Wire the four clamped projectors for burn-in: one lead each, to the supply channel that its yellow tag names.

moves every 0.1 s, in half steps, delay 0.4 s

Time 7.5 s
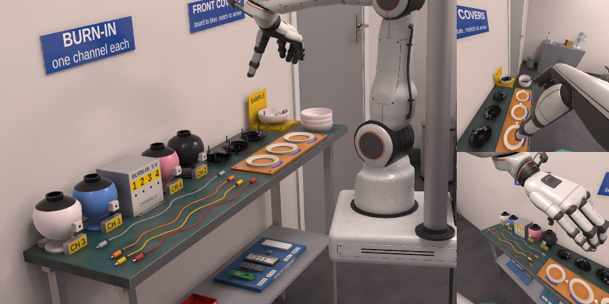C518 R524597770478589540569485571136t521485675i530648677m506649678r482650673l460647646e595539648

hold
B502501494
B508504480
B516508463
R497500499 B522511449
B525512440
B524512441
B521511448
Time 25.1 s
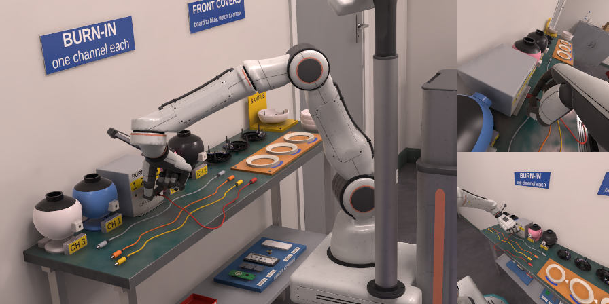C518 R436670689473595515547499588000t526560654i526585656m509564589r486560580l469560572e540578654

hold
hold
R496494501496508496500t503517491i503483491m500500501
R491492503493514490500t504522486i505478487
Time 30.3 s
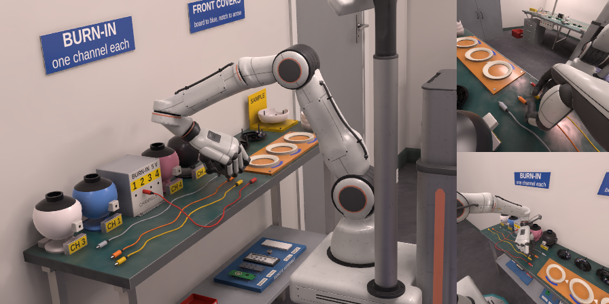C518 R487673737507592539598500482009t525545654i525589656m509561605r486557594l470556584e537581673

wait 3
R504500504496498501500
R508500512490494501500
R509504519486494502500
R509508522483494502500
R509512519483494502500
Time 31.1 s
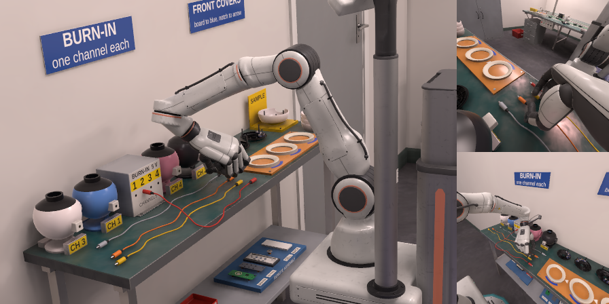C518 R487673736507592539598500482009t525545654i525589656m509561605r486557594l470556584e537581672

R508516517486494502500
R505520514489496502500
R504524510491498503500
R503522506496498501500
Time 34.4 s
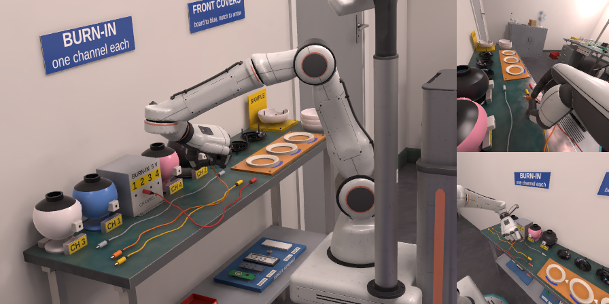C518 R474657713495587549591484538000t525553654i526578656m509563590r486559580l469559573e547576658

R426524430505458490500
R425530447506464492500
R429534465504470493500
R441530487502480496500
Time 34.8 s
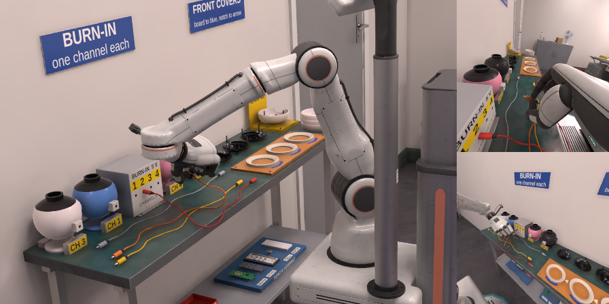C518 R460658693485584552570473566000t525553654i526578656m509564589r486561579l469560572e545577652

R456524503499488499500
R473516509
R488506508
Rt501510495i502491495
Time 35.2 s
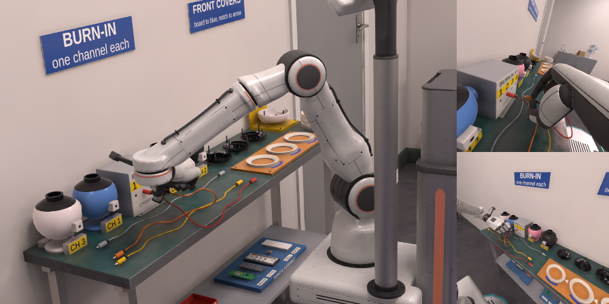C518 R444664680478583551549464580000t525553654i526578656m509564589r486561579l469560572e536581646

Rt501506497i501495497
Rt501504498i501496498
hold
hold
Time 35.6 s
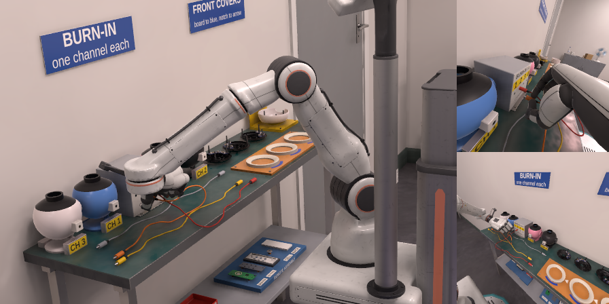C518 R437668681476584550544464582000t525553654i526578656m509564589r486561579l469560572e531583645

hold
R503498503
hold
hold
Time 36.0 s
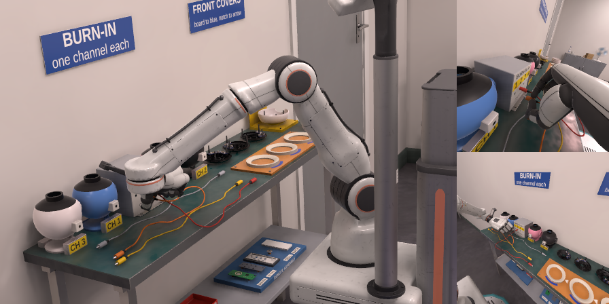C518 R437668681476584549544464582000t525553654i526578656m509564589r486561579l469560572e532583645

hold
hold
hold
hold
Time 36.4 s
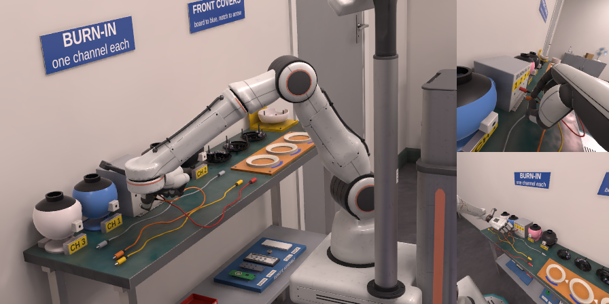C518 R437668681476584549544464582000t525553654i526578656m509564589r486561579l469560572e532583645

hold
hold
hold
hold
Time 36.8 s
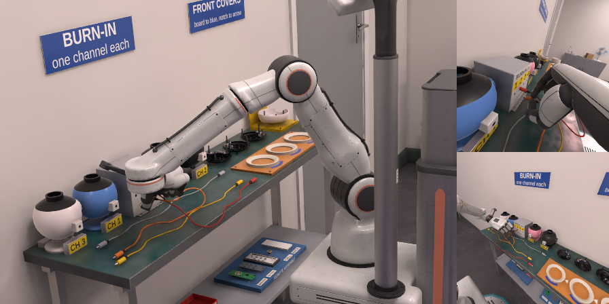C518 R437668681476584549544464582000t525553654i526578656m509564589r486561579l469560572e532583645

R493498507496504493500
R483498511492506483500
R478498515489506480500
R483498514491506484500
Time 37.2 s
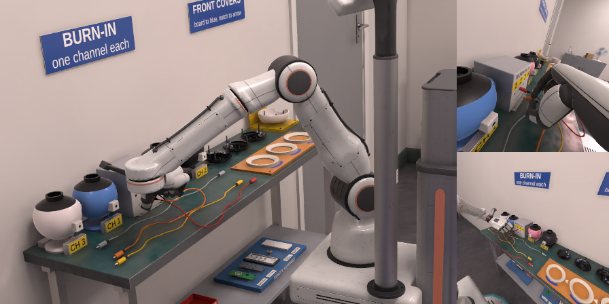C518 R437668681476584549544464582000t525553654i526578656m509564589r486561579l469560572e532583645

R485498511495504491500
R488498508
R491496505
R493496504
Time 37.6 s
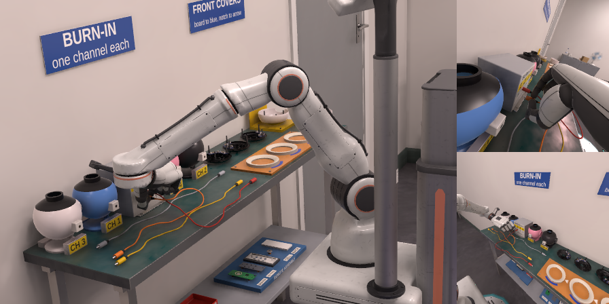C518 R434668683487588546543464583000t525553654i526578656m509564589r486561579l469560572e526586646

Rt501506498
R499498501t501507497i501494497
Rt501506497i501495497
Rt501507497i501494497
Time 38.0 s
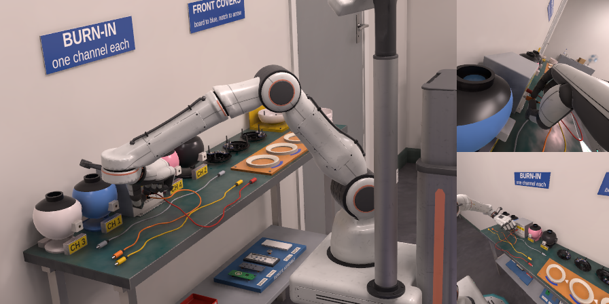C518 R431668684491590544543464583000t525553654i526578656m509564589r486561579l469560572e522588646

Rt501508496i501492496
Rt502509495i502491495
Rt502511495i502490494
R504498502t502512495i502489494
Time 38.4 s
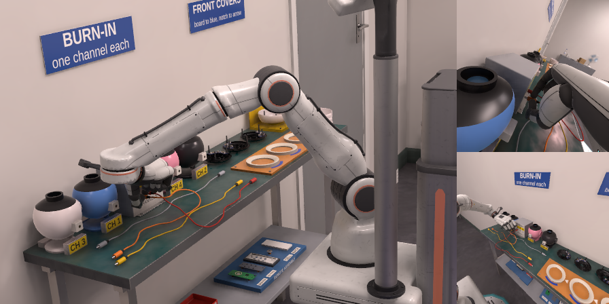C518 R430668684491589544543464583000t524553654i526578656m509564589r486561579l469560572e522588646

R506498500
R510500499t502510495i502490495
R514500495t501506497i501494497
R517498492t501504498i501495498
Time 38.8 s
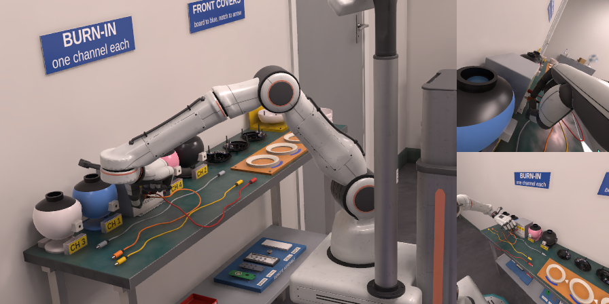C518 R430668684491589544543464583000t524553654i527578656m509564589r486561579l469560572e522588646

R516498491
R513498493
hold
hold
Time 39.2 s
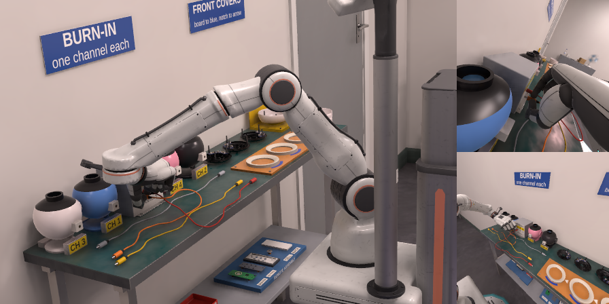C518 R432668684491589544543464583000t525553654i526579657m509564589r486561579l469560572e523588646

hold
hold
R496498507
R488496514
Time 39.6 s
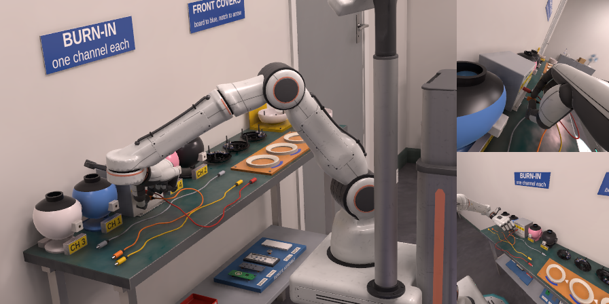C518 R434668682491589544543464583000t525553654i526578657m509564589r486561579l469560572e525587646

R485496514
R487498509
R490498504
R491498503
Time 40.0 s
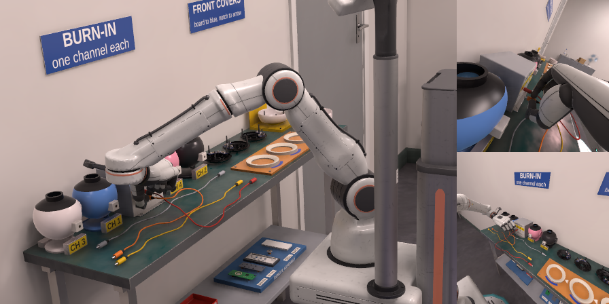C518 R433668683491589544543464583000t525553654i526578657m509564589r486561579l469560572e524587646

Rt501506497i501494497
Rt501507496i501493496
Rt501509496i501492495
Rt502510495i502491494
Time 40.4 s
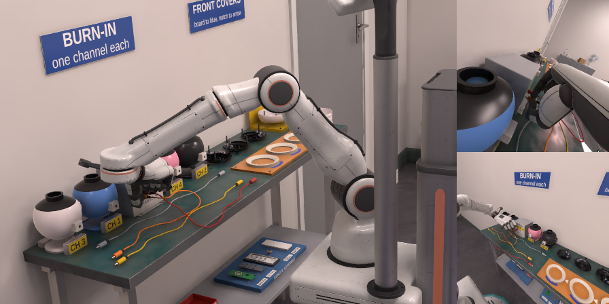C518 R430668685491590544543464583000t525553654i526578657m509564589r486561579l469560572e522588647

Rt502512494i502489493
R504498502
R508498500t502513494i503488494
R514498498t501511495i502489495
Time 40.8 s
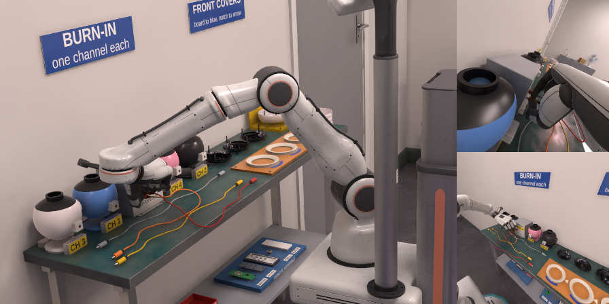C518 R430668685491589544543464583000t524553654i526578657m509564589r486561579l469560572e521589647

R516498493t501507497i501493497
R517498492t501505497i500494497
R516498491
R511498495
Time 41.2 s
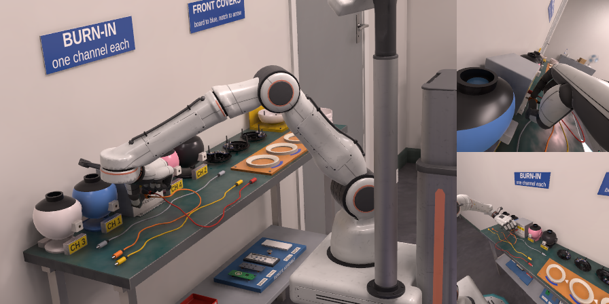C518 R431668685491589544543464583000t525553654i527578657m509564589r486561579l469560572e522588647

hold
hold
hold
hold
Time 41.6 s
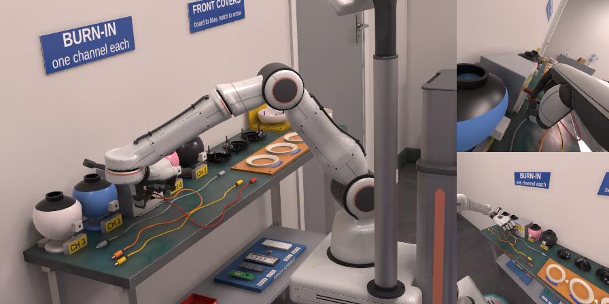C518 R434668683491589544543464583000t525552654i526578657m509564589r486561579l469560572e524587646

R496496501501500501500
R490494501
R489494500500500503500
R490494501501500504500
R490494504
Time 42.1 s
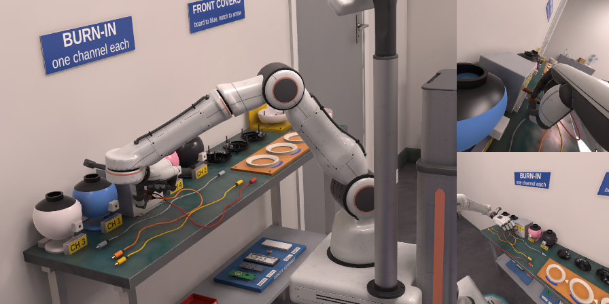C518 R434668683491589544543464583000t525552654i526578657m509564589r486561579l469560572e524587646

R490496507
R490498507
R491498503
R496496501t501507497
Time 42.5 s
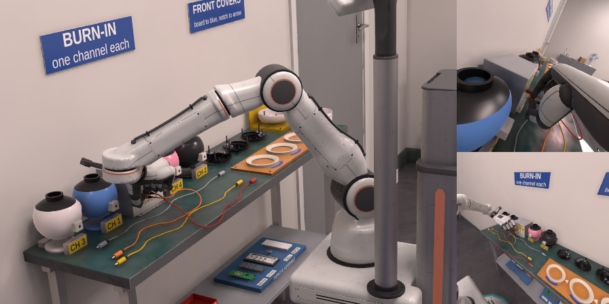C518 R431667683489589545544464582000t525552654i526578657m509564589r486561579l469560572e523588646

Rt501508497i501493496
Rt502509496i502491495
Rt502511495i502490494
Rt502512495i502489494
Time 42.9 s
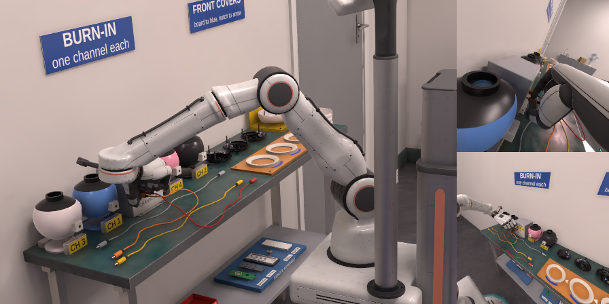C518 R429667684489589545544464582000t525553654i526578657m509564589r486561579l469560572e521589646

Rt502513494i502487493
hold
R500500503499506499500t503519490i504481488m500499501r500500501l501500501
R496502507496518493500t504525486i505476484
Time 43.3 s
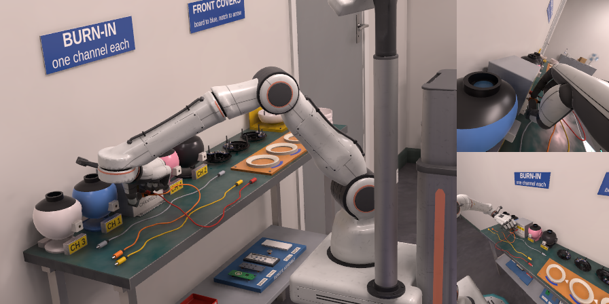C518 R428667684489589545544464582000t524553654i526578657m509564589r486561579l469560572e521589646

R493504510495518491500t505525485
R491502511497510494500t505526485i505475483r500500499
R490498512l500500499
R488498511m500501499
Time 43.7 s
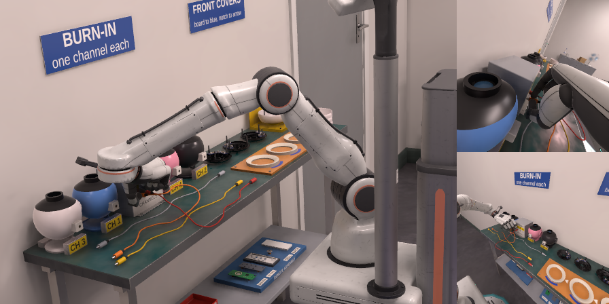C518 R428666684490589545546464582000t524553655i526578657m509564589r486561579l469560572e520590646

R491498511
hold
hold
hold
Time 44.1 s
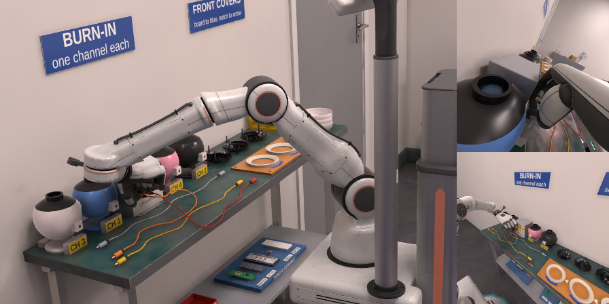C518 R427667685498590543551464578000t523554654i526578657m509563590r486561580l469560573e514594646

R496496507t505524487i505476485
R498496507501498501500t504520490i504480488
R503496503507490510500t504516492i503483490
R508498500511484517500t504514493i503486492
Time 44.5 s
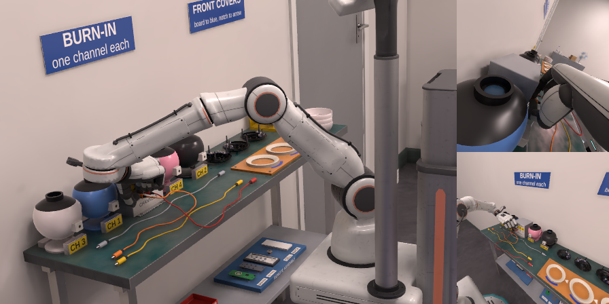C518 R427667685498590543551464578000t523554654i526578657m509564589r486561579l469560572e514595646

R506496500507488513500t503513493i502487492
R501494501t501512494i499488493
Rt502511494i500489493
Ri501490494
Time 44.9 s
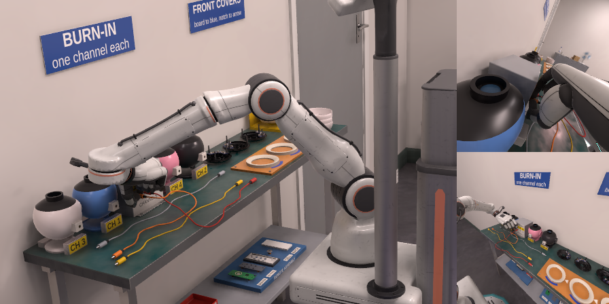C518 R427667685491588546549463579000t524553655i529578658m509564589r486561579l469560572e516593646

Rt503510495
Rt502508496i501493496
Rt501503499i501498499
R503498500500500503500t500499500i500501500
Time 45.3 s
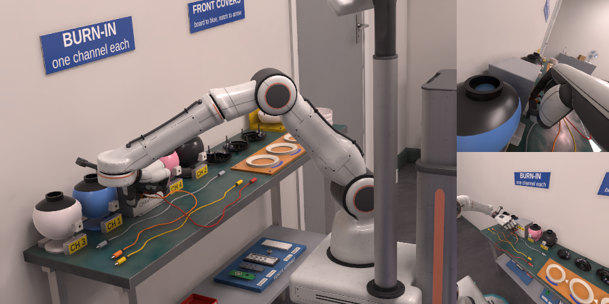C518 R427667686486587548547464580000t523553655i526577657m509564589r486561579l469560572e520590646

R504498499
R504498499501498501500t500498500i500502500
R507500499503498503500t500497500i500503500
R510498496503498506500t500494500i499507500m500499503r500499502l500499502
R519486485503498506500t501496499i499506499m500499508r500496505
R525474477t501499499i499503499m500499508r500497509l501497507
